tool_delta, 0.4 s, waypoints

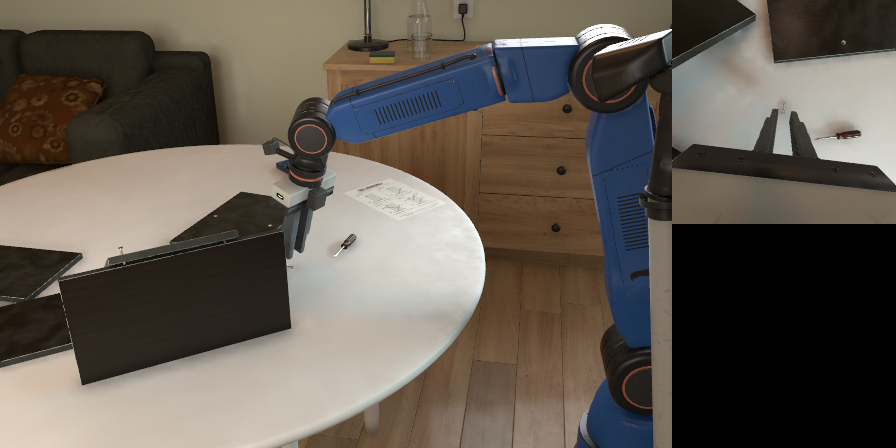R -112 670 1308, -21 96 18, 64 0 76, 22. Camera 1457, -2 43 90, 100 4 0

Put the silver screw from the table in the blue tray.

R499499534501500498500
